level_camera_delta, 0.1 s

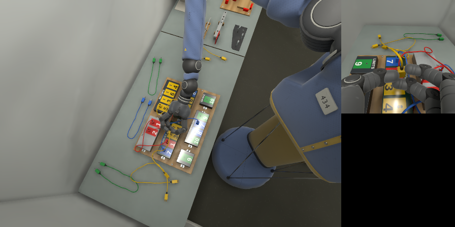R -52 1025 243, -37 61 -70, -89 0 46, 0, tips 0 -9 158, 15 21 160, -15 -1 158. Base. Camera 2005, -5 95 32, 100 5 0

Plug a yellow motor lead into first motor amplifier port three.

R502531503496506497500t500515490i500482490m500491494 B500500500
